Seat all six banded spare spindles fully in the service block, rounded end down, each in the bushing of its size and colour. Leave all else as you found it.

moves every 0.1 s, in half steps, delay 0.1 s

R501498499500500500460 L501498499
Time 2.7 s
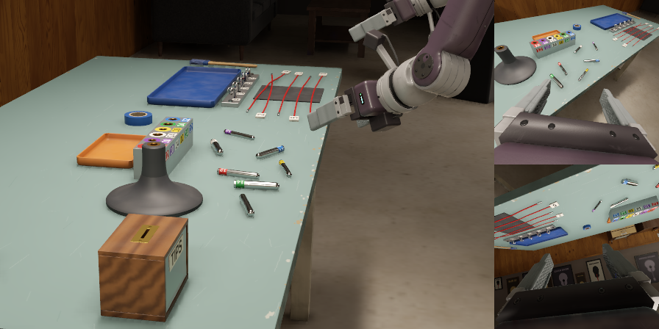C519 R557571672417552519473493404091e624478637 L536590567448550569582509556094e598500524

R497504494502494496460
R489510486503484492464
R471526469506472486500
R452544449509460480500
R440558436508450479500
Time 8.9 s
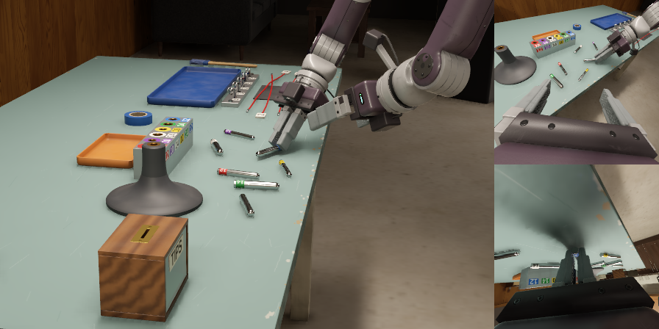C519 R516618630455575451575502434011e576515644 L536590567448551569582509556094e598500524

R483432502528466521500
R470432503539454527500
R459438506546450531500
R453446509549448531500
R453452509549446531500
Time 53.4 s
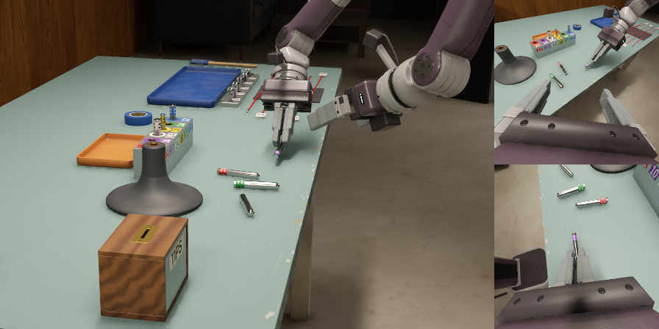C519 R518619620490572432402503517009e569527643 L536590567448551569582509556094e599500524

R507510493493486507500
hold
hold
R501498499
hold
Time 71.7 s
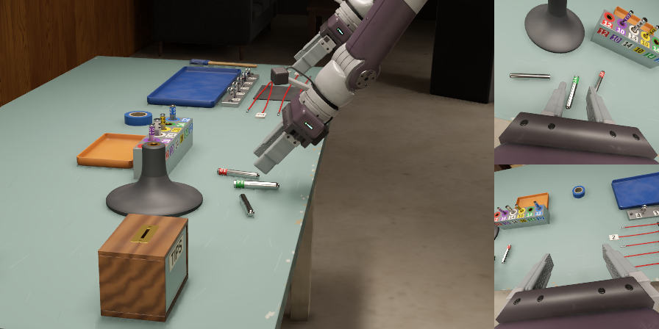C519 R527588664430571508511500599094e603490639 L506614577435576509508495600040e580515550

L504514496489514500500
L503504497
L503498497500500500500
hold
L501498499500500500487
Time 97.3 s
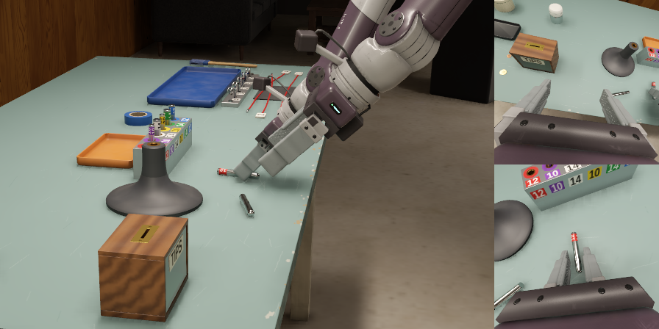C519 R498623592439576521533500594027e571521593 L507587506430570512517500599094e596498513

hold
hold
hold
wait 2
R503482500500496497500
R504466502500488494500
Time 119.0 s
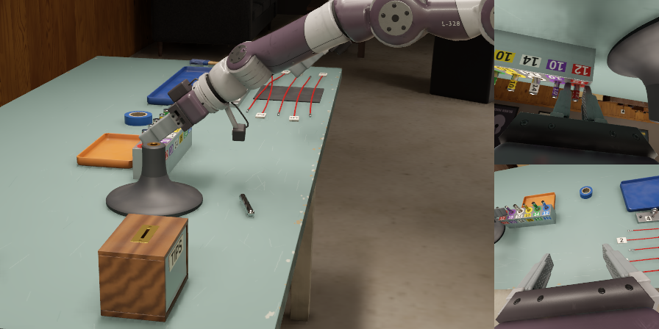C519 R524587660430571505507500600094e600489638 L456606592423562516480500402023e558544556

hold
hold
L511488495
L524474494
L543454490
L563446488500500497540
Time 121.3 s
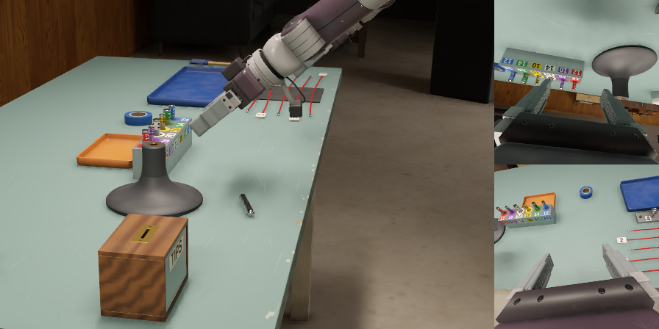C519 R524587660430571505507500600094e600489638 L480597587427567515480500402094e574521551

hold
hold
hold
hold
hold
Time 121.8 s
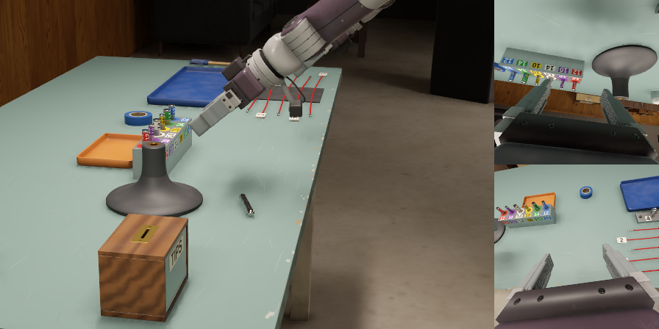C519 R524587660430571505507500600094e600489638 L480597587427567515480500402094e574521551

hold
hold
hold
hold
hold
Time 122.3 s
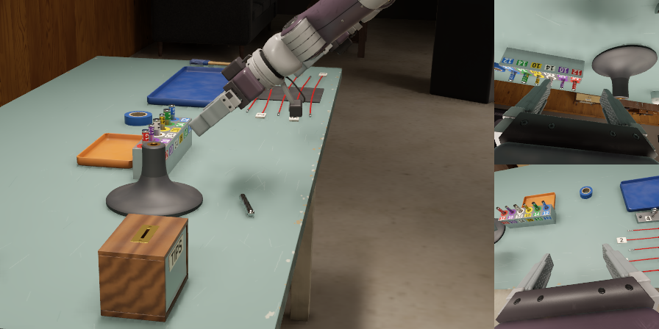C519 R524587660430571505507500600094e600489638 L480597587427567515480500402094e574521551

done
